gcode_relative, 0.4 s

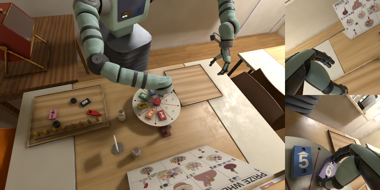R 512 -73 71, 1 0 -100, -37 93 0, 48, tips 12 8 104, 19 68 105, 4 69 105. L 623 193 192, -7 -29 -96, -97 25 -1, 58, tips 13 -4 105, 18 -75 105, 4 -75 105. Base. Camera 765 -479 706, -40 39 -83, 62 78 7

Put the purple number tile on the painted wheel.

T1 G91 G1 X-0.1 Y-0.2 Z-2.2 A0.0 B0.0 C0.0 S33.4
T1 M100 (thumb) -0.7 -15.1 5.0
T1 M100 (index) 0.0 9.3 3.0
T1 M100 (middle) 0.7 6.0 2.1
T2 G91 G1 X0.0 Y0.0 Z0.0 A0.0 B0.0 C0.0 S58.5
